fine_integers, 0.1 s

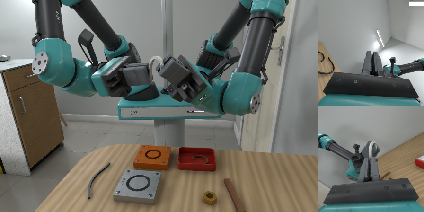R 631 -51 1067, 41 90 13, 89 -37 -28, 4. L 667 -1 1087, 62 -58 52, -78 -41 47, 4. Camera 1085 0 1165, -94 -5 -35, -4 100 -4
63067,-5136,106741,-14564,-6655,-13828,372,66682,-149,108700,11543,-1000,16321,362

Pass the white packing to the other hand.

62932,-5155,106590,-14345,-6398,-14636,0,66382,-529,108263,12071,75,15162,0
